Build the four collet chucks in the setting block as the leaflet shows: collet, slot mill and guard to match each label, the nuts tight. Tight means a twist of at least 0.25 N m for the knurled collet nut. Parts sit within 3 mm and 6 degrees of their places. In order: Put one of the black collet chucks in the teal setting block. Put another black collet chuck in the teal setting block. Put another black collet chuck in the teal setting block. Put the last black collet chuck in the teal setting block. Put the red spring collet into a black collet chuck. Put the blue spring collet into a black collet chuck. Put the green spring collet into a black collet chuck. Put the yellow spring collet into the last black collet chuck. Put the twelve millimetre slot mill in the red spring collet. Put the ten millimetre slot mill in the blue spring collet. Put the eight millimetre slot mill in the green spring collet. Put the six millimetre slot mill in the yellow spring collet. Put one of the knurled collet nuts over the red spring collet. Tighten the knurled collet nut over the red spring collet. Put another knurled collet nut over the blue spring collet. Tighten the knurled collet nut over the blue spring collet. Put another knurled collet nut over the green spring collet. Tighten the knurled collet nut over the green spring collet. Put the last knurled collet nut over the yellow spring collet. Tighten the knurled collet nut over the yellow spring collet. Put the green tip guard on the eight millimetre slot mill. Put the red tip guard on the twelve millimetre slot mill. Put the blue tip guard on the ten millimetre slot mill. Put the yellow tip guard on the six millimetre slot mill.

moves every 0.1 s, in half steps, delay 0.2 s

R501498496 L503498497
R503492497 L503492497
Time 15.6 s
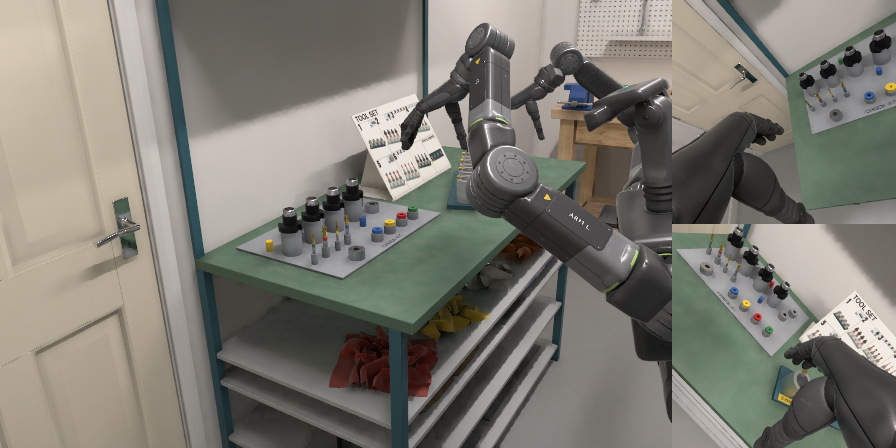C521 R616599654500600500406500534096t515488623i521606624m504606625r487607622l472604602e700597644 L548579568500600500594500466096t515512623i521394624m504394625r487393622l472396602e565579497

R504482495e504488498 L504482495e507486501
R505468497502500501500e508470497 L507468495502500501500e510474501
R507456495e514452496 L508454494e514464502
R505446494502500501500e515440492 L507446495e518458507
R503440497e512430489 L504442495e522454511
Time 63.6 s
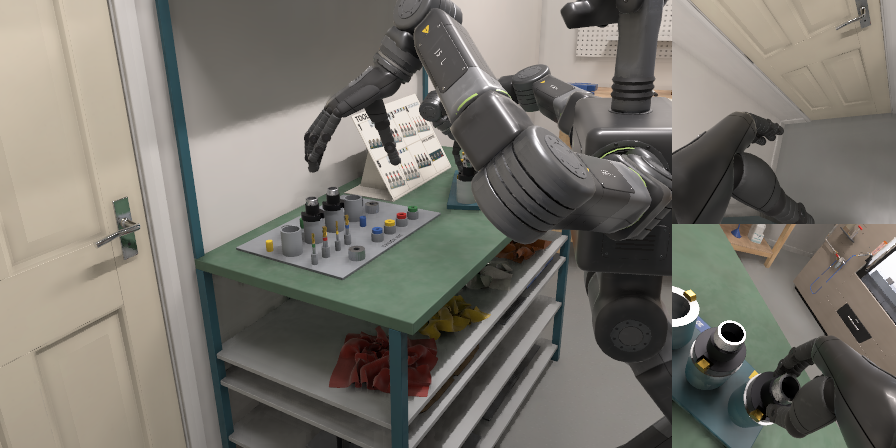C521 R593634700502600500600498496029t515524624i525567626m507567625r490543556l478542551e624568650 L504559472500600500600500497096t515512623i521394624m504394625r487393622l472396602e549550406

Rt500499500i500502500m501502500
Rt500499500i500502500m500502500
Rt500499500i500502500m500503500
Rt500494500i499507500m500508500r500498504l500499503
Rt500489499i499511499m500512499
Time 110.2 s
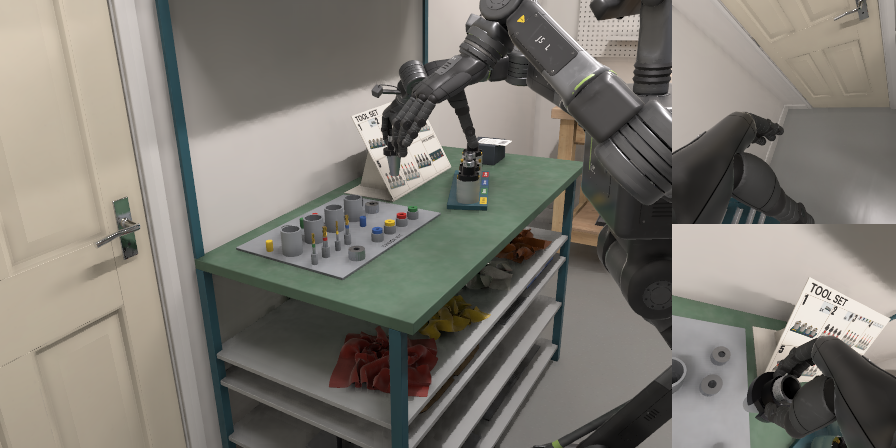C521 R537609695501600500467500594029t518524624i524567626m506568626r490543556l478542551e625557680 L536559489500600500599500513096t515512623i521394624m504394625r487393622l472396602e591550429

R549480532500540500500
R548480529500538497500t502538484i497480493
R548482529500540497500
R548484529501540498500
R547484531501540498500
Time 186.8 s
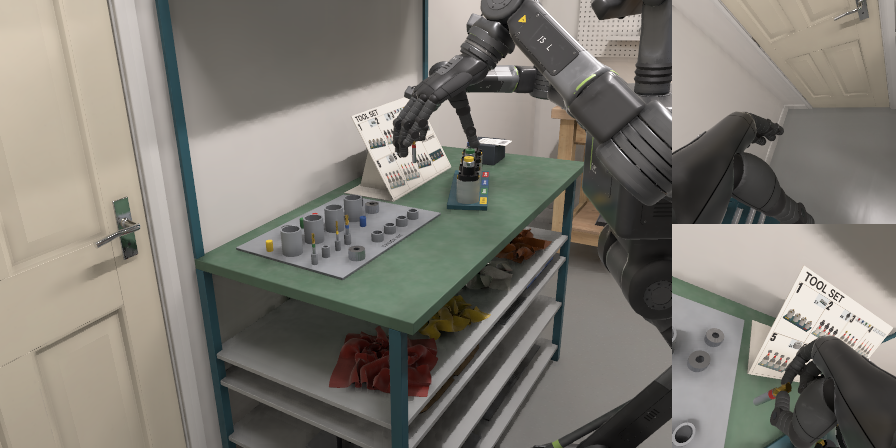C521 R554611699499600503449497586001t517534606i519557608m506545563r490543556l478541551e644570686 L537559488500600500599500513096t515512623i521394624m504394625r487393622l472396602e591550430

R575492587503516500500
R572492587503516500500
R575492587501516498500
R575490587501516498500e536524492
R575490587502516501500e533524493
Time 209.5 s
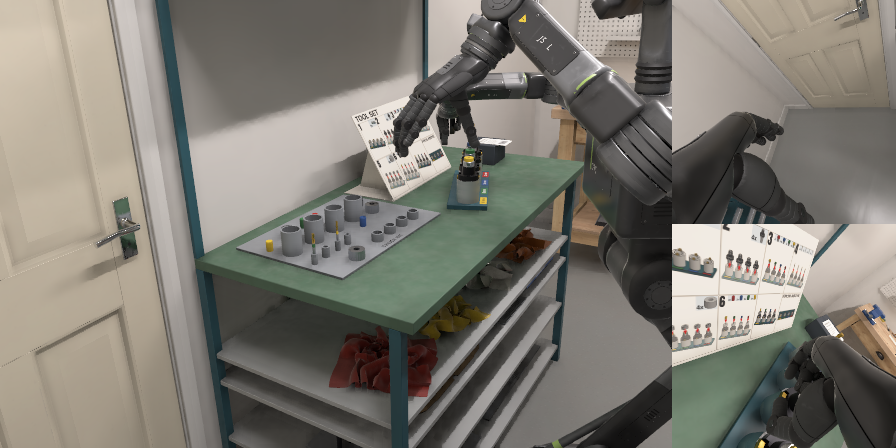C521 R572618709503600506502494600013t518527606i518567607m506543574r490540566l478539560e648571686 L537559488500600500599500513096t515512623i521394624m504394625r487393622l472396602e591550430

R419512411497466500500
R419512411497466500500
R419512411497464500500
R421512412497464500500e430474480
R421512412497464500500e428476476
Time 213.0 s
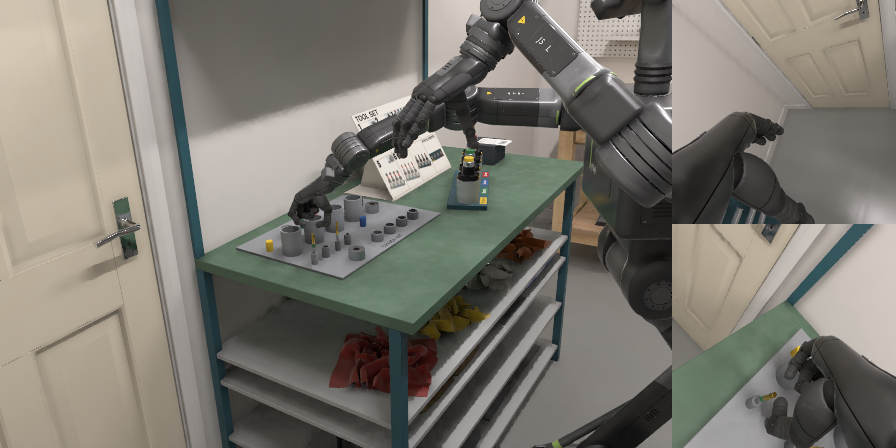C521 R478639605500600500406500534013t518527606i518567607m506543574r490540566l478539560e572572630 L536559488500600500599500513096t515512623i521394624m504394625r487393622l472396602e591550429

hold
R503508502
R502520504
R502532504
R502534501
R503528500500500500500
R502518501
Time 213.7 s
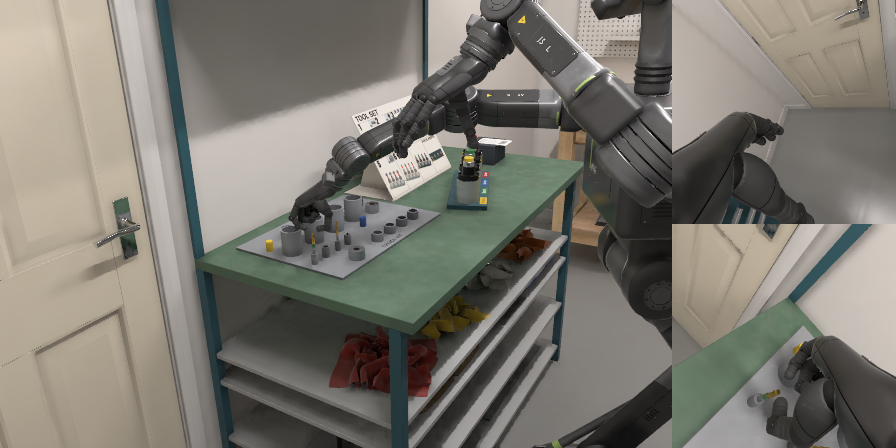C521 R478642605500600500406500534013t518527606i518567607m506543574r490540566l479539560e572574629 L536559488500600500599500513096t515512623i521394624m504394625r487393622l472396602e591550429

R500506503
R503500502
hold
hold
hold
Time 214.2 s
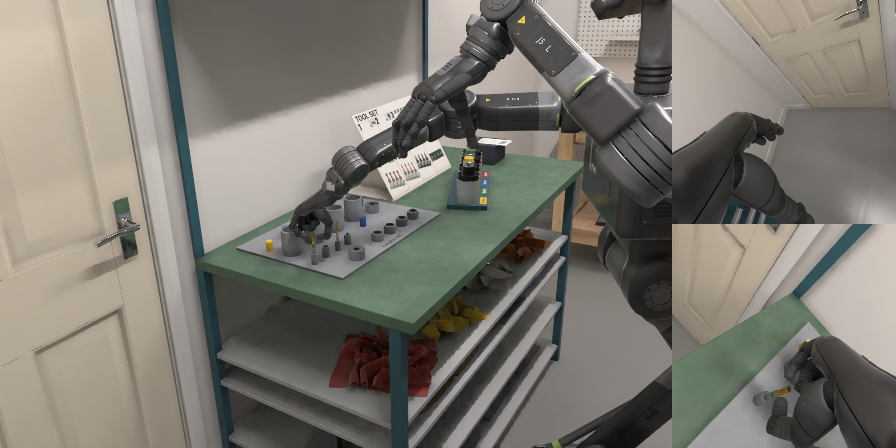C521 R478647605500600500406500534013t518527606i518567607m506543574r490540566l478539560e571577628 L536559488500600500599500513096t515512623i521394624m504394625r487393622l472396602e591550429

Rt500505500i500495500
hold
Ri500495500
Ri501495500
Rt500501500i501495500
Rt500502500i501495500
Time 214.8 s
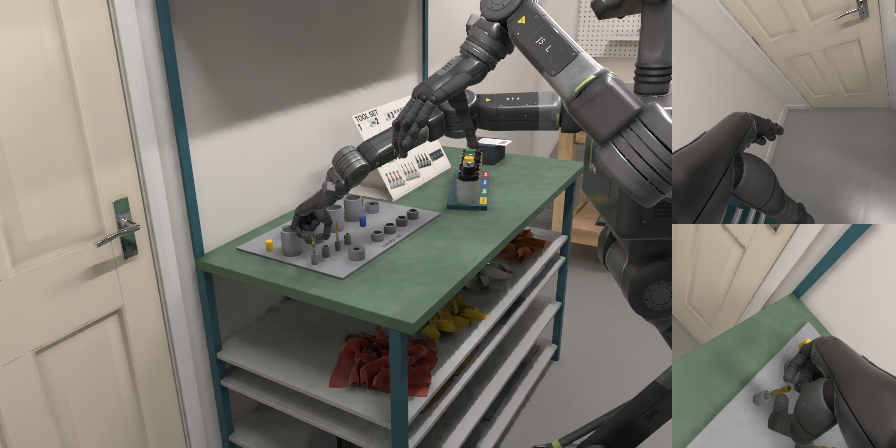C521 R478647605500600500406500534006t518532606i518562608m506543574r490540566l478539560e571577629 L536559488500600500599500513096t515512623i521394624m504394625r487393622l472396602e591550429

Rt500503500i500495500
Rt500503500i500495500
Rt500503500i500495500
Rt500500499i500499499
Rt500502498i501497497m500500498r500500498l500501498
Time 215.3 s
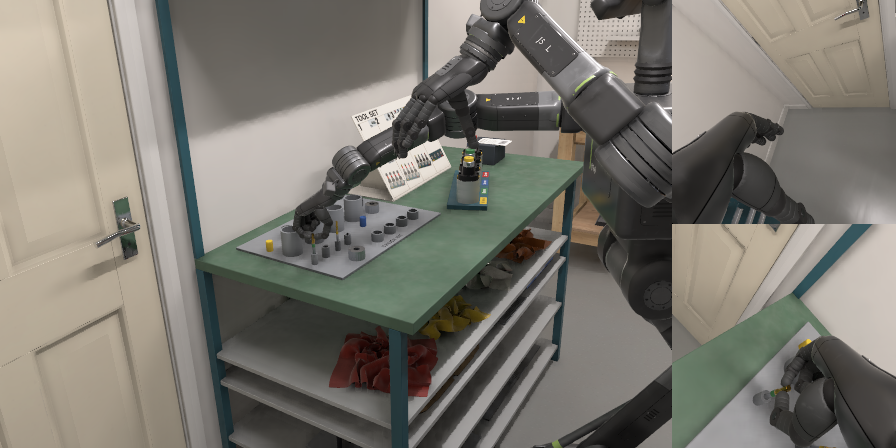C521 R478647605500600500406500534000t518535607i519555608m506543574r490540566l479539560e571577629 L536559488500600500599500513096t515512623i521394624m504394625r487393622l472396602e591550429

Rt501503498i501496497m500500497r500500497l501500497
R502494501m500500497l501501497
R502484501t501505498i501496498m500500497r500500497l501501497
R502466501t500505498m500500497r500500497
R503450502m500500497r500500497l500500498
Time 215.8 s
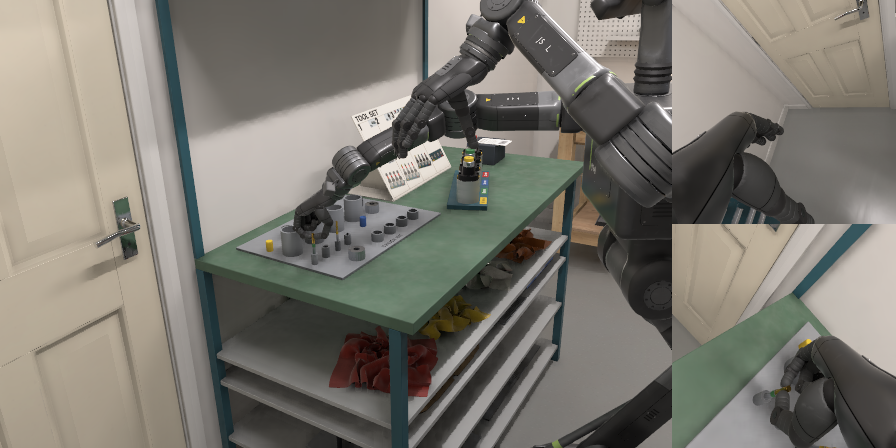C521 R478647605500600500406500534000t518535606i519554607m506543571r490540563l479539557e571577629 L536559488500600500599500513096t515512623i521394624m504394625r487393622l472396602e591550429

R503448502m500500497r500500497l500500498
R504462501
R502478501m500500497r500501497l500501498
R502490501
hold
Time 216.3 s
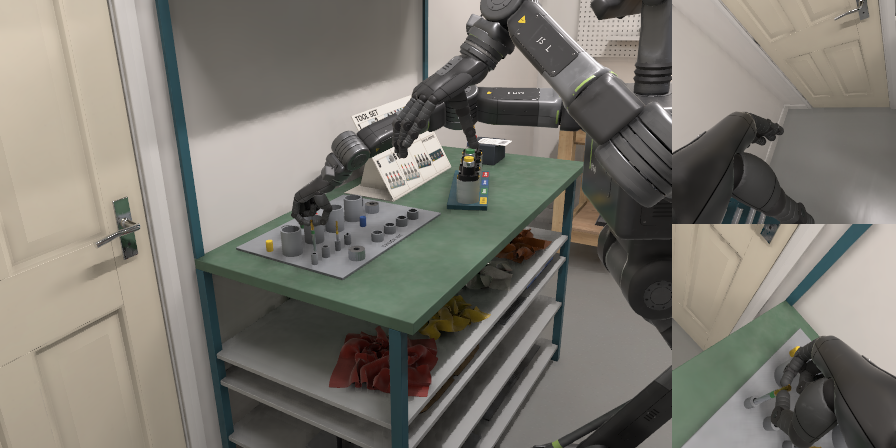C521 R478637605500600500406500534000t517536606i520554607m506543567r491540559l479540553e572572630 L536559488500600500599500513096t515512623i521394624m504394625r487393622l472396602e591550429

Rm500501498r499501499l500501499
hold
R503494502
R505478504500502500500m500501499r500501499l500500499
R508456506500506500500
R523432520500512500500
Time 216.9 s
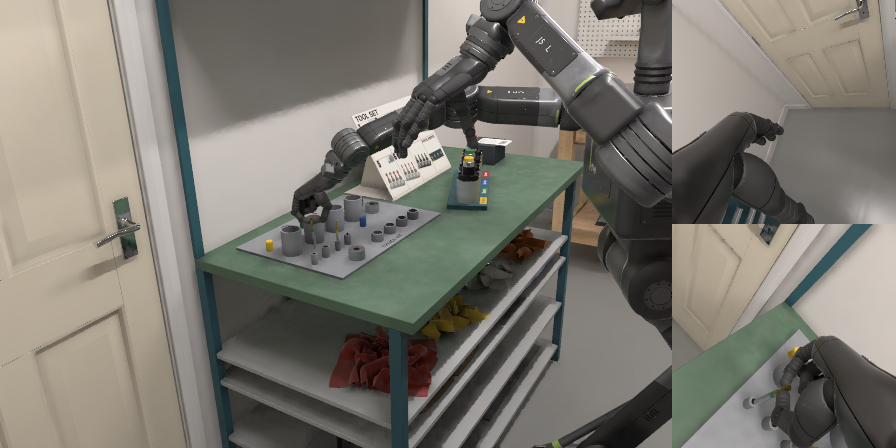C521 R478636605500600500406500534000t517536606i520554607m506544563r490542557l478542551e572571630 L536559488500600500599500513096t515512623i521394624m504394625r487393622l472396602e591550429

R539422537500516500500
R561434559500520500500
R577458574500522500500
R587478584500526500500
R589486585502528501500e559472578
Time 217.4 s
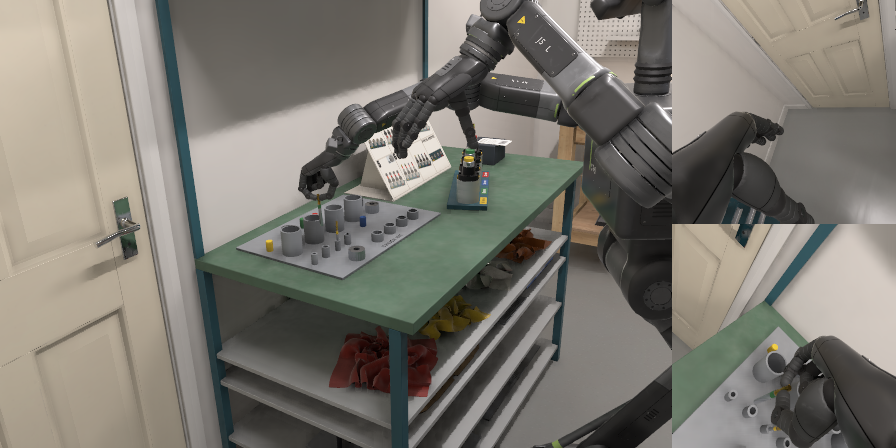C521 R485622612500600501410499544000t517536606i520554607m506545562r490542556l478542551e577561639 L536559488500600500599500513096t515512623i521394624m504394625r487393622l472396602e591550429

R589488585503530500500e561472569
R589488585501530498500
R589488585501532498500
R590488583501534498500
R590488583501536498500
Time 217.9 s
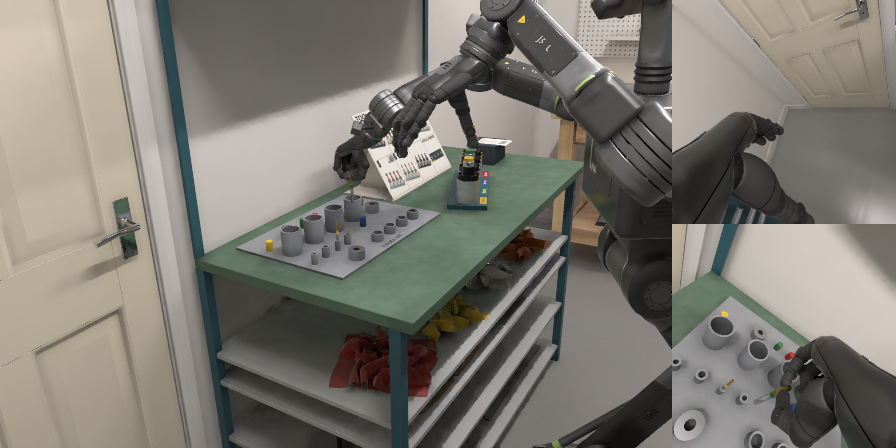C521 R506618632498600502423498564000t517536606i520554607m506545562r490542556l478542551e591554658 L536559488500600500599500513096t515512623i521394624m504394625r487393622l472396602e591550429

R589490585501536498500
R587490584503536500500
R589488585503536500500
R588488582501536498500
R588488582502538497500t502504498r500501500
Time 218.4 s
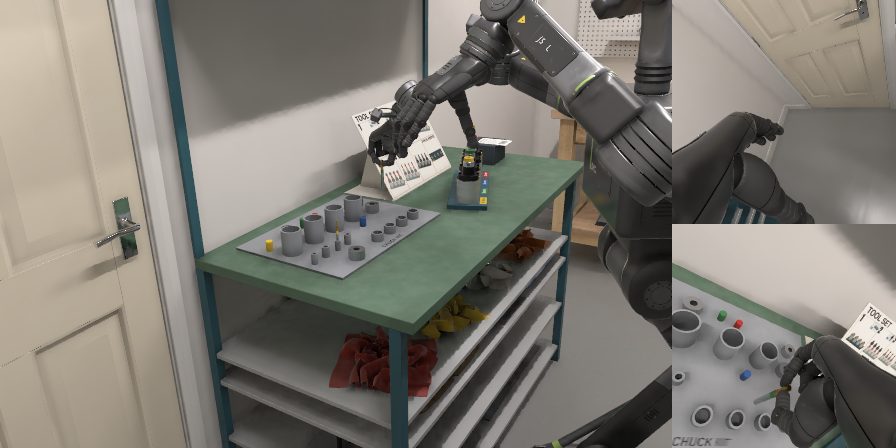C521 R527615653499600503445497584000t517536606i520554607m506545562r490542556l478542551e609554672 L536559488500600500599500513096t515512623i521394624m504394625r487393622l472396602e591550430

R588488582504538498500e570512530
R587488584504536498500e574516528
R586488583501534498500e573524526
R588488582501534498500e573532523
R588488582501534498500
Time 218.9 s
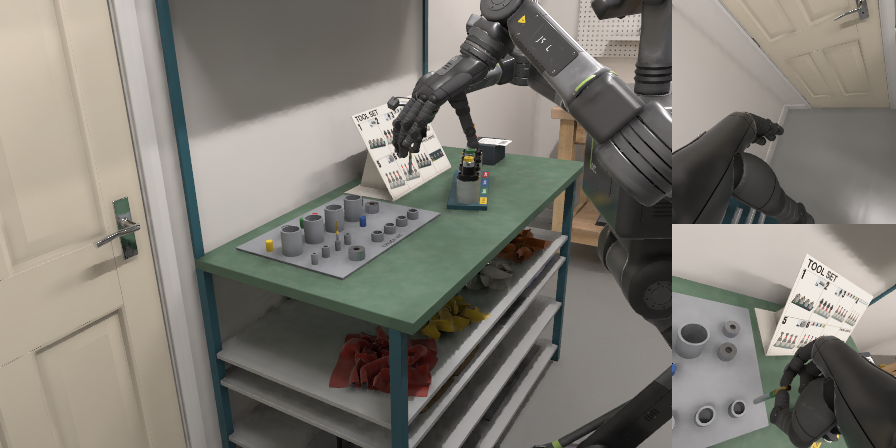C521 R551612676500600505477495597000t519536606i520554607m506545562r490543556l478542551e631559682 L537559488500600500599500513096t515512623i521394624m504394625r487393622l472396602e591550430

R586490583502532497500
R584488581502530497500
R585488580503530500500
R587486581503528500500
R587488581502526497500
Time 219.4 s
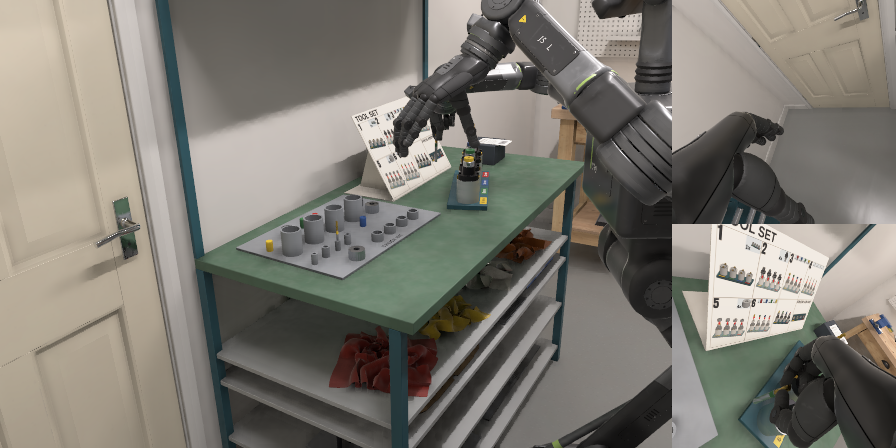C521 R570610695502600505502495600000t519536606i520554607m506545562r490543556l478542551e645567686 L537559488500600500599500513096t515512623i521394624m504394625r487393622l472396602e591550429

R584488581502524497500
R581490579501520498500
R569496565503516500500
R555502550503510500500
R533506530
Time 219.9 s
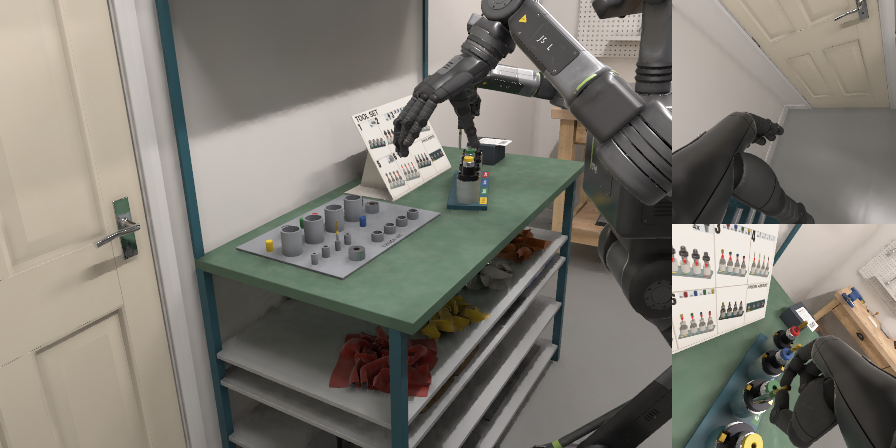C521 R592607716504600506523494597000t519536606i520554607m506545562r490543556l478542551e661579685 L537559488500600500599500513096t515512623i521394624m504394625r487393622l472396602e591550429

R513508512501502498500
R500506500
hold
R497498498
hold
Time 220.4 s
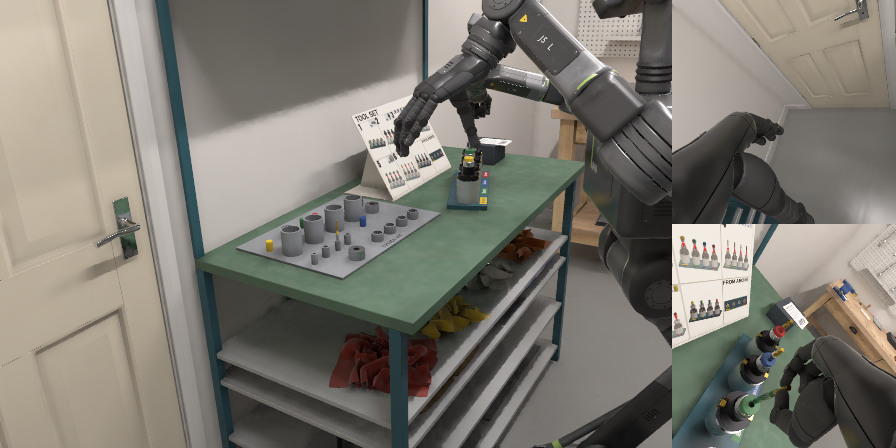C521 R600609723505600506528493596000t519536606i520554607m506545562r490543556l478542551e666583684 L537559488500600500599500513096t515512623i521394624m504394625r487393622l472396602e591550429

hold
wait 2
R496498495
R495498494
R496498495
hold
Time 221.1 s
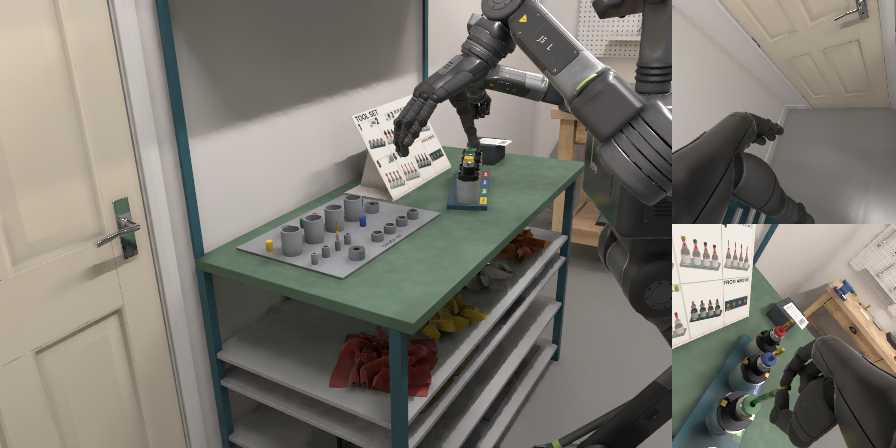C521 R599609723505600506528492596000t519536606i520554607m506545562r490543556l478542551e666582684 L537559488500600500599500513096t515512623i521394624m504394625r487393622l472396602e591550429

hold
R501498496
hold
R501500496
R500504497
R500506497
R500506497
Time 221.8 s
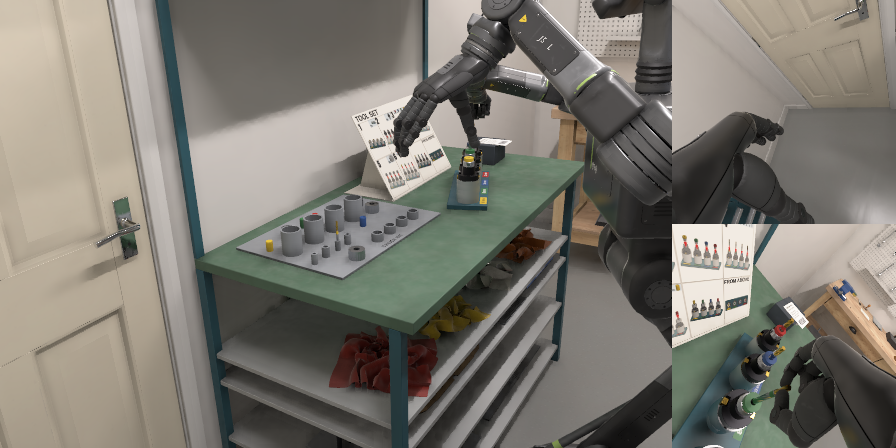C521 R599609722505600506528492596000t519536606i520554607m506545562r490543556l478542551e666582684 L537559488500600500599500513096t515512623i521394624m504394625r487393622l472396602e591550429

R500506497
R498506499
hold
hold
hold
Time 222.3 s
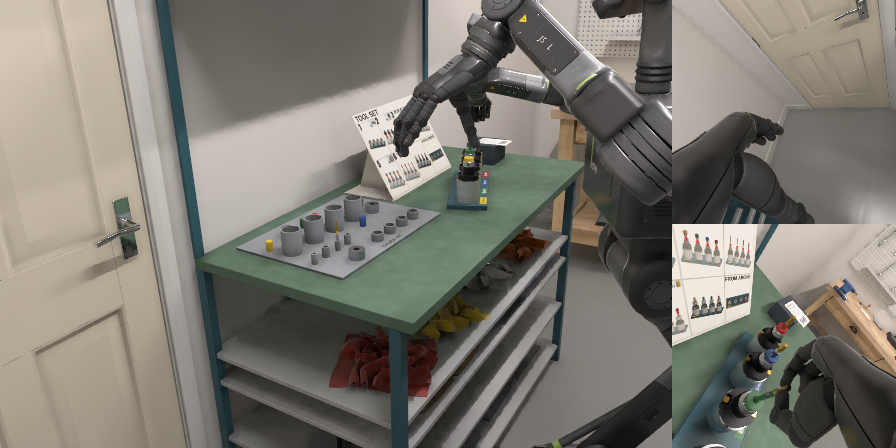C521 R600611722505600506528492596000t519536606i520554607m506545562r490543556l478542551e666583684 L537559488500600500599500513096t515512623i521394624m504394625r487393622l472396602e591550429

R498512499
R498526499
R498536499
R498536499
R498528499
